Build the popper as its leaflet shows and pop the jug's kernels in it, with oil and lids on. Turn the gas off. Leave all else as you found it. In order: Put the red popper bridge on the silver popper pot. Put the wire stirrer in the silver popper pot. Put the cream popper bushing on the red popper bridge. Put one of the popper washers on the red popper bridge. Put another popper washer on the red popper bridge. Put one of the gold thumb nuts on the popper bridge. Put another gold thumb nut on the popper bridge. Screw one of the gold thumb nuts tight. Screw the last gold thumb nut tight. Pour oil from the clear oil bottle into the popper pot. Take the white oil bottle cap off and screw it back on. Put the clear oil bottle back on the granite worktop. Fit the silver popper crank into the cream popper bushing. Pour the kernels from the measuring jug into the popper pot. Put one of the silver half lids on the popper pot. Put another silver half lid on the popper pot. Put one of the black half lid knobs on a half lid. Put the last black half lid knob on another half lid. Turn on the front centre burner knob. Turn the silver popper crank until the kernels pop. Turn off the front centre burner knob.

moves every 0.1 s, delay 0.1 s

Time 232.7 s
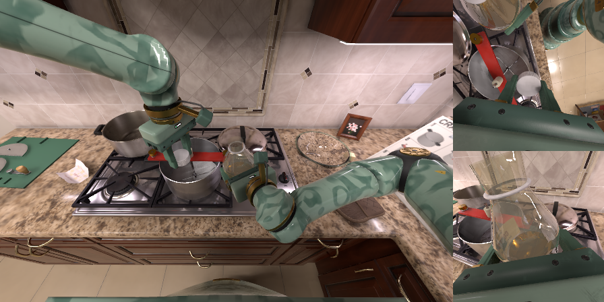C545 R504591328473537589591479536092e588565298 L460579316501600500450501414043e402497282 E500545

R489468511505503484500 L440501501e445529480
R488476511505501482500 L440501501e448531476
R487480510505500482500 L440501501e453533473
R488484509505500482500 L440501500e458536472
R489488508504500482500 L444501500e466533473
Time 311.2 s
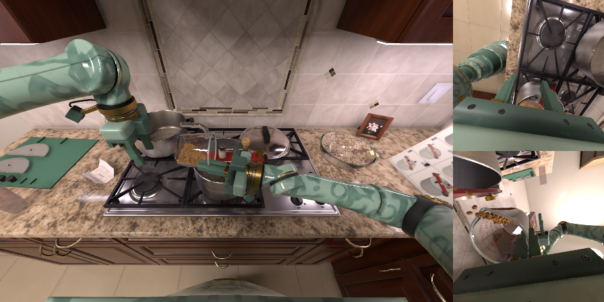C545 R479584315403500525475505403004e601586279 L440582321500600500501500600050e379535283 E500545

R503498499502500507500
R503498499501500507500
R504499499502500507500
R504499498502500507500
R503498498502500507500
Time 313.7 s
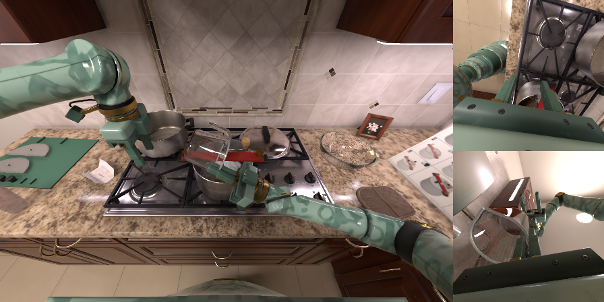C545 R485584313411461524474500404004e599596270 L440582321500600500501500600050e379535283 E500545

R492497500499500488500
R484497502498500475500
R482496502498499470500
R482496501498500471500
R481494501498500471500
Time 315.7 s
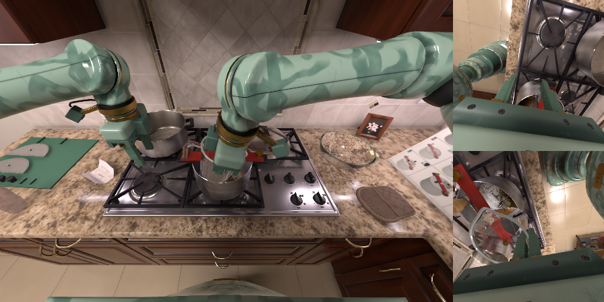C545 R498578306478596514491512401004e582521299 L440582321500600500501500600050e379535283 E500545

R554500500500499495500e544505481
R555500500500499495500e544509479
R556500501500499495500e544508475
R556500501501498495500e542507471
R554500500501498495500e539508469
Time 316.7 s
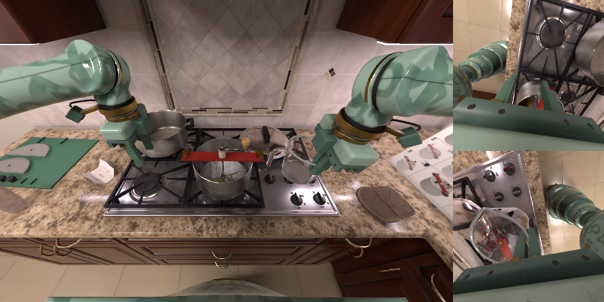C545 R556579306497599510498510401004e622529269 L440582321500600500501500600050e379535283 E500545

R532500500
R512499500
hold
hold
hold
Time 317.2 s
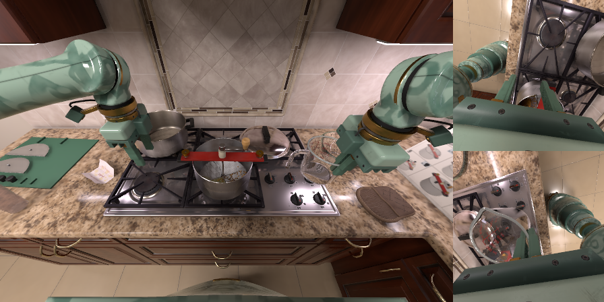C545 R564580306499599511499511401004e626532263 L440582321500600500501500600050e379535283 E500545

R501498499501500500500
B500501500
B500505500
R499498500 B500510500
B500515500
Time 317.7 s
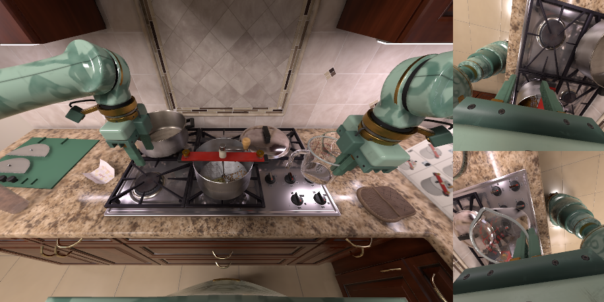C545 R564580306499599511499511401004e625532263 L439582321499600500501500600050e378535283 E500545

R498498500501500499500 B500521500
B501526500
B501530500
B500535500
B500540501
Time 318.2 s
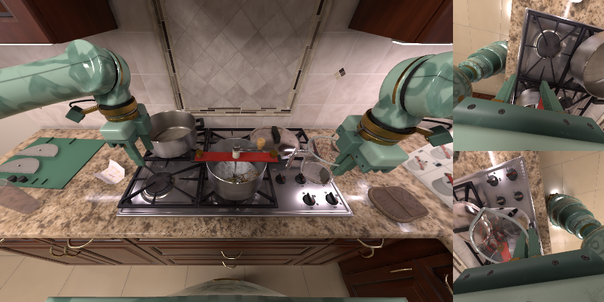C545 R564580306500599511499511401004e625532263 L440582321499600500501500600050e378535283 E500545

B501544501
B501547500
B501551500
B501554500
B500556500
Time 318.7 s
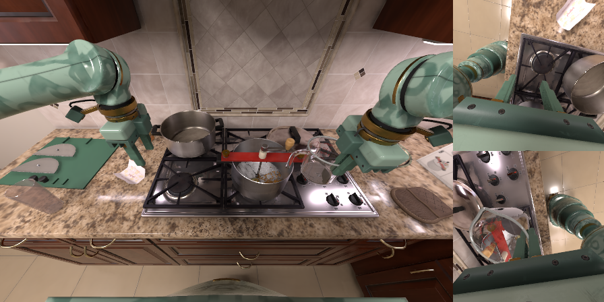C545 R564580306500599511499511401004e625532263 L440582321499600500501500600050e378535283 E500545

R498497499 B500558501
B501559501
B501560500
B501560500
B501560500
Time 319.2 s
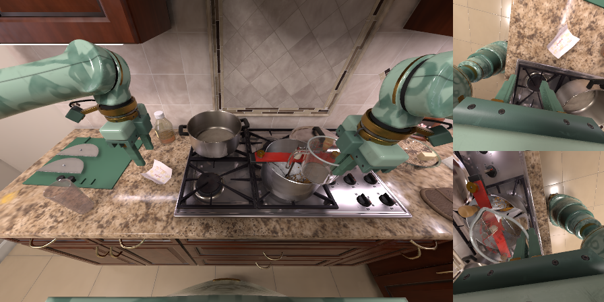C545 R564580306500599511499511401004e626532263 L440582321500600500501500600050e379535283 E500545

B501559501
B500558501
B500556500
B501555500
B501551500
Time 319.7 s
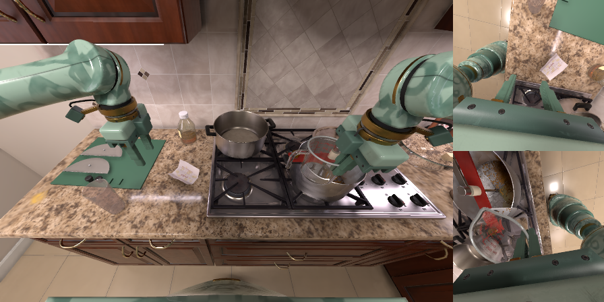C545 R564580306500599511499511401004e626532264 L440582321500600500501500600050e379535283 E500545

B501549500
B501545501
B500541501
B500538500
B501533500
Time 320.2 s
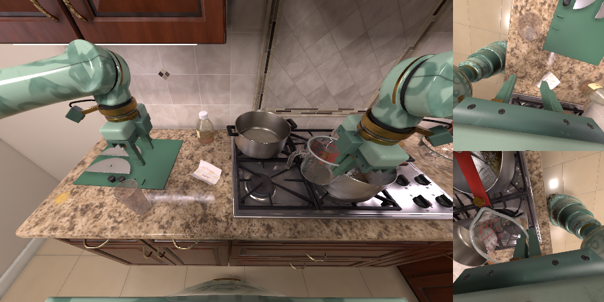C545 R565580306500599511499511401004e626532263 L440582321500600500501500600050e379535283 E500545

B501528500
B500523500
B500518500
B500512500
B500507500
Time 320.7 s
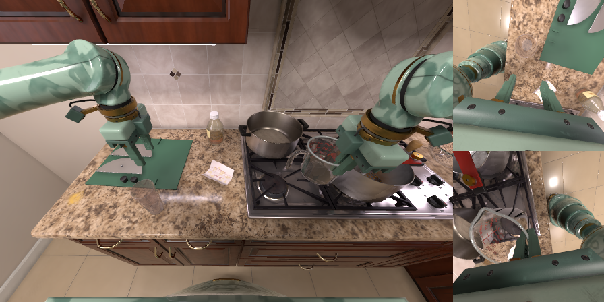C545 R565580306500599511499511401004e626532264 L440582321500600500501500600050e379535283 E500545

B500504501
B501508505
B503518510
B504528515
B505537520
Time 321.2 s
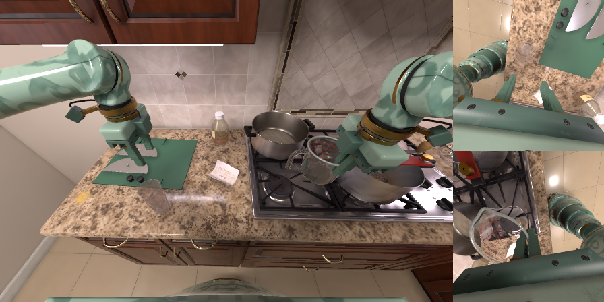C545 R564580306500599511499511401004e625532264 L439582321499600500501500600050e378535283 E500545

B505545524
B506551527
B507555530
B507557531
B507559531
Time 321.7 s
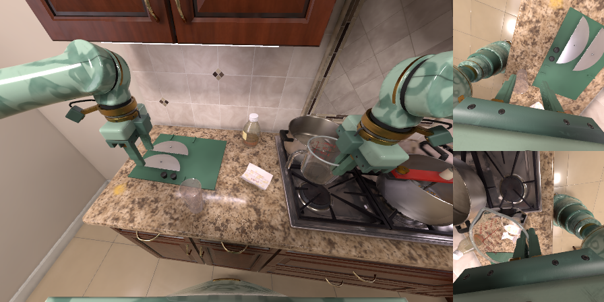C545 R564580306500599511499511401004e626532263 L440582321499600500501500600050e379535283 E500545

B507559531
B506555530
B506550527
B505543523
B504534519
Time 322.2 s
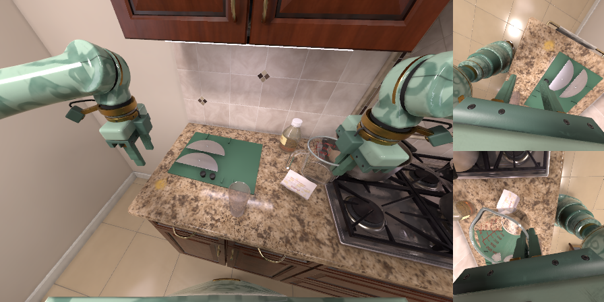C545 R565580306501599511499511401004e627532263 L440582321500600500501500600050e380535283 E500545

B504525514
B503516508
B501508504
B503508505
B508517510
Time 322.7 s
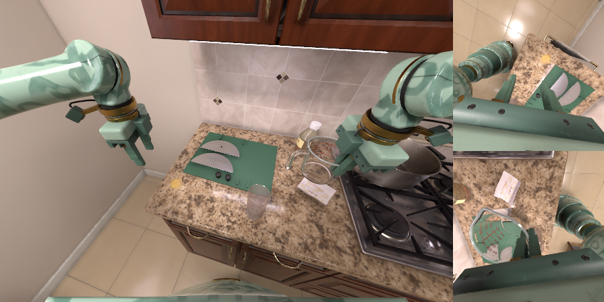C545 R564580306500599511499511401004e625532264 L439582321499600500501500600050e378535283 E500545

B512529516
B516539523
B519548528
B522555531
B523558533
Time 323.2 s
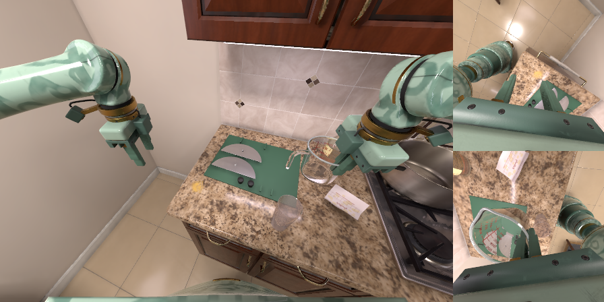C545 R564580306500599511499511401004e626532263 L440582321499600500501500600050e379535283 E500545

B524561535
B524560535
B523557533
B521552530
B518545526
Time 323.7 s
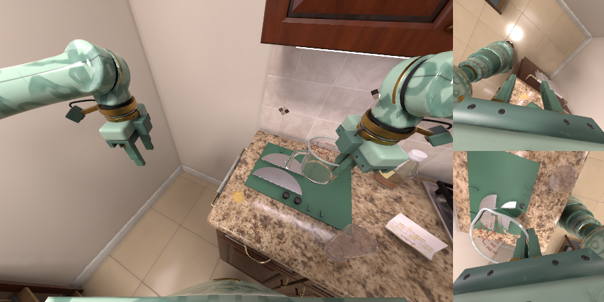C545 R565580306500599510499510401004e626531263 L440582321500600500501500600050e380535282 E500545

B514536520
B510525514
B506513508
hold
hold
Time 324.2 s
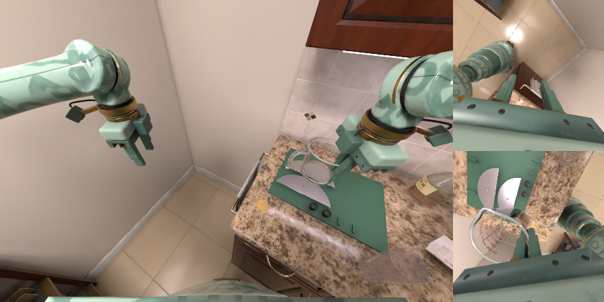C545 R565580306501599511499511401004e626531263 L440582321500600500501500600050e379535283 E500545

hold
hold
hold
hold
hold
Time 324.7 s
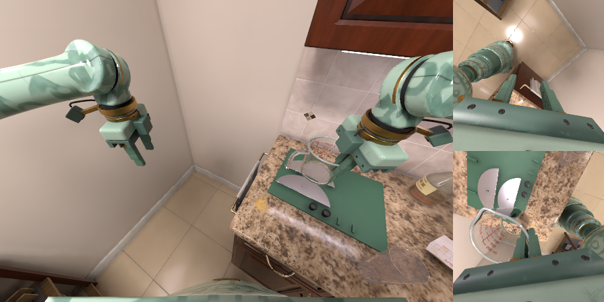C545 R564580306500599511499511401004e626532263 L440582321500600500501500600050e379535283 E500545

R488504503501480500500
R473511507501460500500
R467515509501452500500
R469516508501451500500
R475519506501451500500
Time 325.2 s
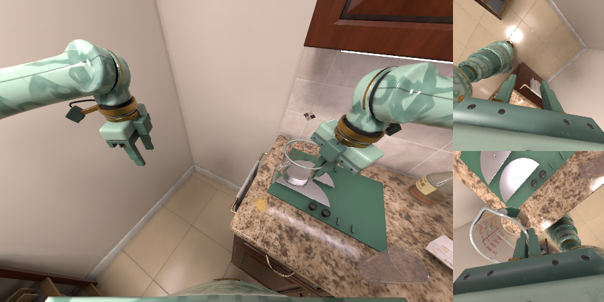C545 R553586310494600508560510421004e621536273 L440582321500600500501500600050e379535283 E500545

R479523504501452500500
R484528503501452501500
R488532501501452501500
R493535500502452501500
R495538499501451501500
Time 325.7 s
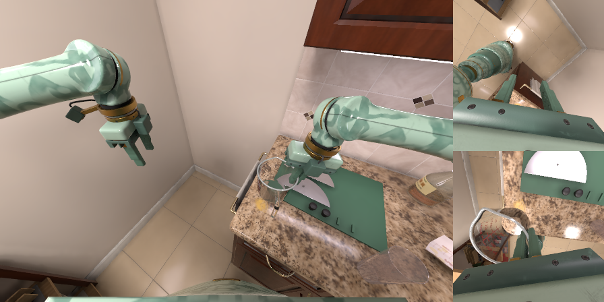C545 R545603311490600501599510497004e616550280 L440582321500600500501500600050e379535283 E500545

R496539499501451501500
R496539499501452501500
R496539499500452501500
R496538499500456501500e489523503
R497534499500471501500e492520500
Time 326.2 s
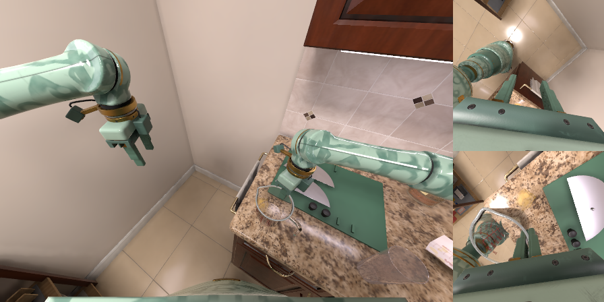C545 R543625311494600493565509576004e610565282 L440582321500600500501500600050e379535283 E500545

R499528498500486501500e495517497
R500517498
R500507499
R499503499
R499502499498500501500
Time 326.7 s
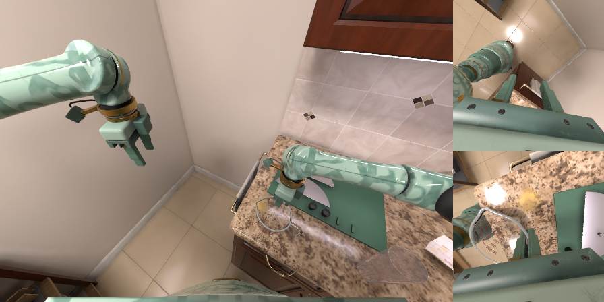C545 R543635311494600493555509583004e609571281 L440582321500600500501500600050e379535283 E500545

R500501499
R500502499499500500536
hold
hold
hold
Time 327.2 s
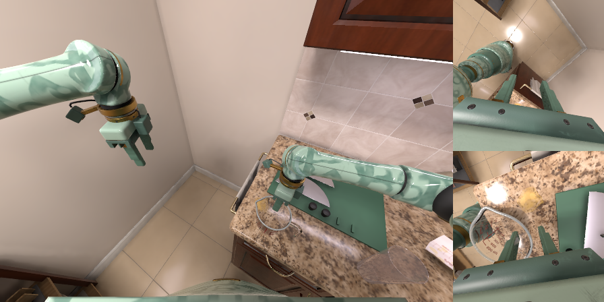C545 R543635311494599491555511583040e609571281 L440582321500600500501500600050e379535283 E500545

hold
hold
hold
hold
R499500500
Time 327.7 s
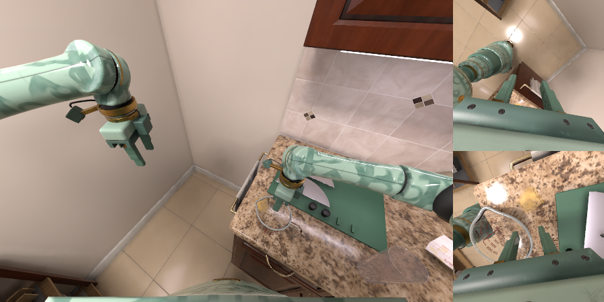C545 R543635311494599491555511583040e609571281 L440582321500600500501500600050e379535283 E500545

hold
hold
hold
R501484501
R503470503500502500503
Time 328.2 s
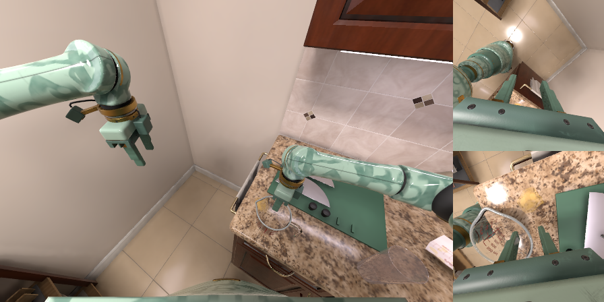C545 R543633311494599491555511583040e609570282 L440582321500600500501500600050e379535283 E500545

R507466507500513499500
R511469511500525498505
R515476515500537497500
R518482518500546497504
R519485518500550497500
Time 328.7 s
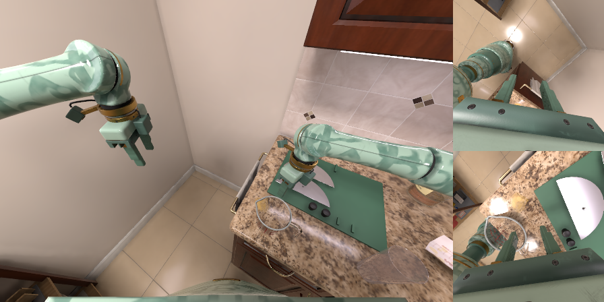C545 R549619318494600495589508544051e613560281 L440582321500600500501500600050e379535283 E500545

R520486518500550497504
R520486519500550497500
R519487519499550496503
R519490518499551497500
R519493518500551497500
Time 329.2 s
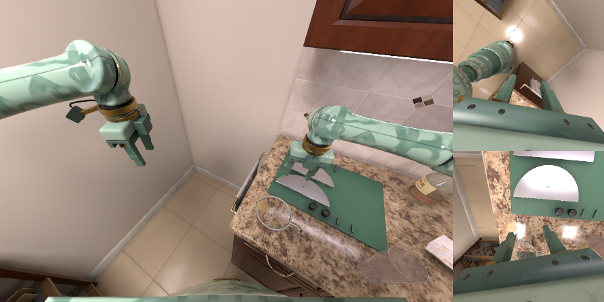C545 R560612328497600499589502454058e615552281 L440582321500600500501500600050e379535283 E500545

R520497518500550497500
R519501518500550498500
R518505517500550499500
R518508517500550499503
R518512517500550499500
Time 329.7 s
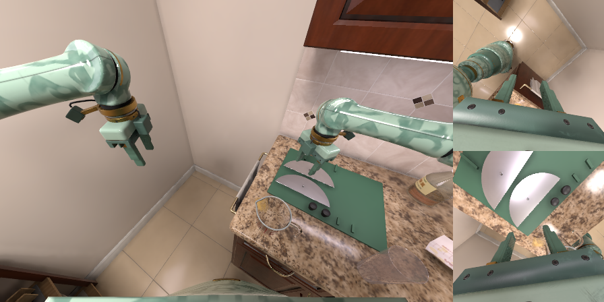C545 R570613338500600500516500401061e615550281 L440582321500600500501500600050e379535283 E500545

R519515517500551500500
R518515517500550500500e496500504
R518516517500550500500e495499505
R518515518500550500500
R518515518500551500500
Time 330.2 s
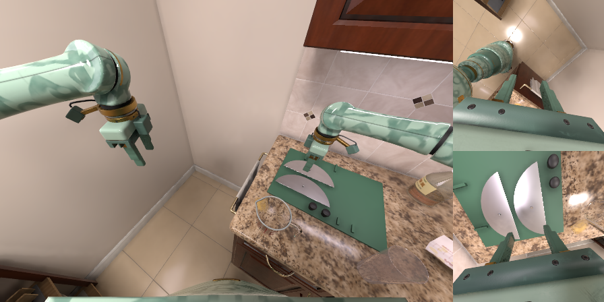C545 R580622347500600499430499429061e612550285 L440582321500600500501500600050e379535283 E500545

R517515517500550500500
R518516517500550500500
R518516517500550500500
R518516517501550500500
R518516517501550499500
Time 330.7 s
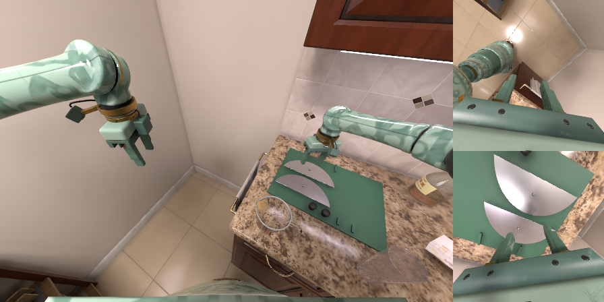C545 R590631356499600500401499514061e606554289 L440582321500600500501500600050e379535283 E500545

R517516516500547499500
R510515510500530500500
R503515503e492506505
R500509500501501500500
hold
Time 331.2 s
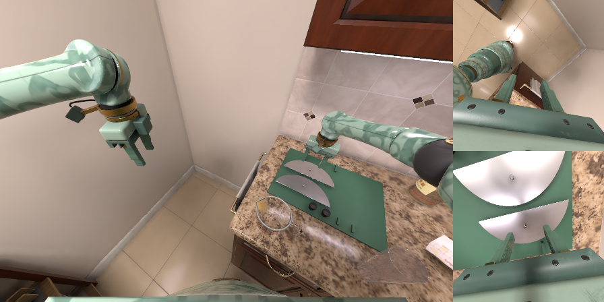C545 R595638361500600500417500556061e600558293 L440582321500600500501500600050e379535283 E500545

hold
hold
R504511498500499500468
R508521497500499500465
R506524498
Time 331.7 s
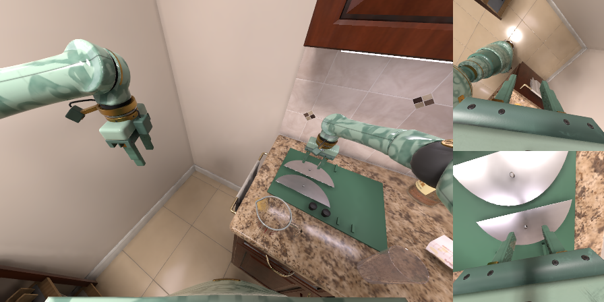C545 R596643360500600500417500556026e599560293 L440582321500600500501500600050e379535283 E500545

R502519499
R500513499
R500507499
R500502500
hold
